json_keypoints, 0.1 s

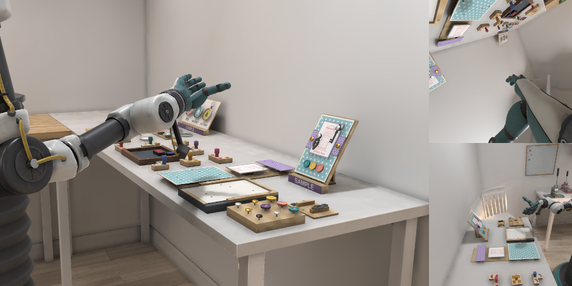R 532 -327 275, 77 -50 39, 59 80 -14, 96, tips 15 -36 107, 21 130 107, 4 130 108, -13 130 105, -31 125 83. Base. Camera -464 -993 379, 81 55 -20, 56 -83 1
{"arm": {"points": [439.1, -267.1, 228.4, 497.7, -373.5, 283.3, 565.8, -281.1, 267.2], "thumb": [15.3, -36.1, 106.6], "index": [21.1, 129.7, 107.2], "middle": [3.8, 130.1, 108.0], "ring": [-12.6, 130.5, 104.7], "little": [-30.8, 125.1, 83.3]}, "base": [0.0, 0.0, 0.000]}

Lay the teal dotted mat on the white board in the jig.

{"arm": {"points": [444.4, -267.3, 238.3, 515.5, -377.0, 264.1, 575.2, -277.6, 261.7], "thumb": [15.2, -36.3, 106.5], "index": [21.0, 129.4, 107.3], "middle": [3.9, 130.1, 108.0], "ring": [-12.6, 130.6, 104.6], "little": [-30.7, 125.2, 83.2]}}
